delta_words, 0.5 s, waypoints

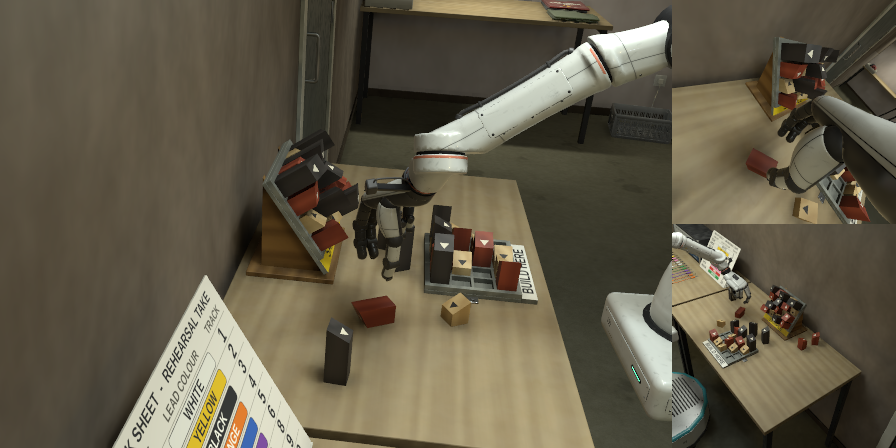R 118 677 1249, -2 100 -3, -38 2 93, 65, tips 21 23 177, 34 110 178, 9 109 178, -14 55 91, -30 55 84. Base. Camera 814, 3 44 90, 100 -6 0

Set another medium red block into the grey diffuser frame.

R left 10 down 42 near 7 tipaway 14 ccw 2 tipright 33 open 1t500500500i500500500m500500500r500501502l500500501 B500500500
